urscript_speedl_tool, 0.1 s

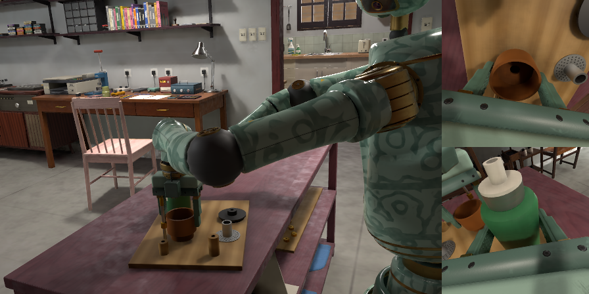R -143 391 991, -65 33 -69, -73 1 69, 69. L -118 421 852, 2 100 -2, 98 -2 -21, 72. Base. Camera 476, -1 27 96, 100 5 0

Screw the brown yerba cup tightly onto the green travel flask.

speedl(in_tool([0.000, 0.000, 0.000, 0.00, 0.00, 0.00]), a=5) # right
rq_move(107) # right
speedl(in_tool([-0.001, -0.002, -0.093, -0.02, 0.01, -0.53]), a=5) # left
rq_move(102) # left
set_base([0.000, 0.000, 0.00])
